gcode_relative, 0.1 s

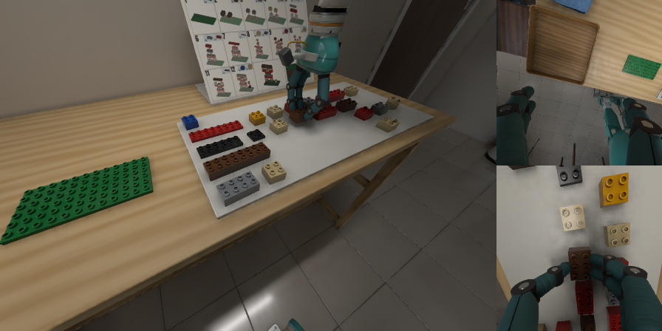R 379 -393 804, 0 0 -100, 97 -26 0, 25, tips 0 -20 144, 12 23 146, -12 23 146. L 441 400 1124, 0 0 -100, 0 -100 0, 126, tips 0 75 145, 12 -74 147, -12 -74 147. Base. Head -39 46. Camera 169 -51 998, 54 -44 -72, -63 -78 0

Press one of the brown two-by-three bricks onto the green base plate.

T1 G91 G1 X2.0 Y9.2 Z12.6 A0.0 B0.0 C3.2 S10.4
